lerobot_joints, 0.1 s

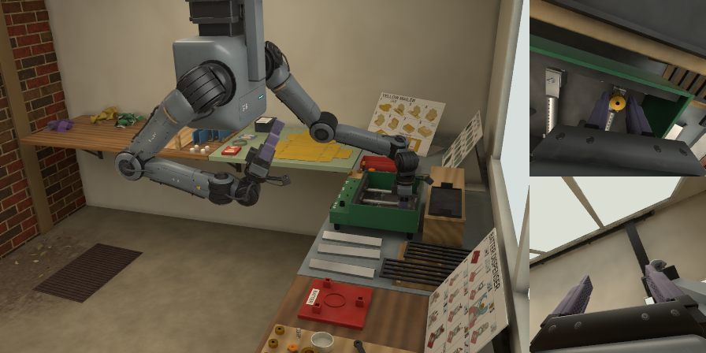R joints -53 -1 -4 136 -12 70 -3, 233 -201 543, 45 2 89, -19 98 7, 94. L joints 30 18 -6 51 -63 -69 -116, 538 327 83, 0 0 -100, 12 -99 0, 31. Torso joints 698. Base. Camera 666 -1397 932, -34 86 -38, 94 35 -5
{"right_j1.pos": -53.0, "right_j2.pos": -1.2, "right_j3.pos": -4.4, "right_j4.pos": 135.9, "right_j5.pos": -12.0, "right_j6.pos": 70.0, "right_j7.pos": -3.2, "right_grip.pos": 100, "left_j1.pos": 29.7, "left_j2.pos": 17.7, "left_j3.pos": -5.7, "left_j4.pos": 50.7, "left_j5.pos": -62.5, "left_j6.pos": -69.3, "left_j7.pos": -116.1, "left_grip.pos": 33, "t1.pos": 697.6, "forward.pos": 0.0, "left.pos": 0.0, "turn_left.pos": 0.0}

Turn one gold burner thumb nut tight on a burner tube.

{"right_j1.pos": -53.1, "right_j2.pos": -1.2, "right_j3.pos": -4.3, "right_j4.pos": 136.0, "right_j5.pos": -12.0, "right_j6.pos": 69.9, "right_j7.pos": -3.1, "right_grip.pos": 100, "left_j1.pos": 28.2, "left_j2.pos": 15.7, "left_j3.pos": -1.5, "left_j4.pos": 52.1, "left_j5.pos": -58.9, "left_j6.pos": -72.8, "left_j7.pos": -109.8, "left_grip.pos": 33, "t1.pos": 697.2, "forward.pos": 0.1, "left.pos": 0.0, "turn_left.pos": 0.0}
